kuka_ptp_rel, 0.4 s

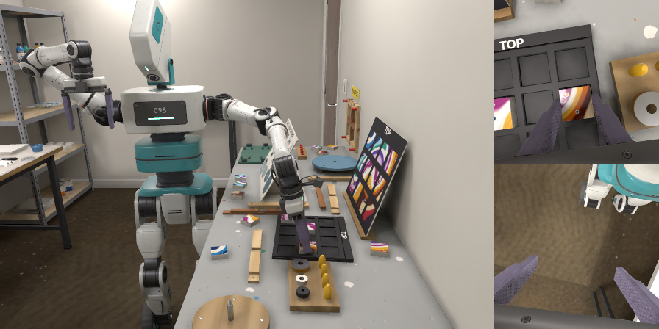R joints -19 133 58 115 -40 96 -123, 306 -212 368, 0 0 -100, 0 100 0, 128. L joints 89 37 -114 39 -86 72 84, 607 503 33, 4 25 -97, 99 -16 0, 50. Torso joints 388. Base. Camera 1645 315 633, -95 1 -31, 2 100 -4

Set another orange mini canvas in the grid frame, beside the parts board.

R: PTP_REL {A1 -0.06, A2 0.07, A3 -0.01, A4 -0.08, A5 -0.01, A6 -0.01, A7 -0.03}
L: PTP_REL {A1 -0.40, A2 -0.17, A3 0.16, A4 -0.52, A5 0.18, A6 -0.31, A7 -0.30}
L: GRIP(65.1)
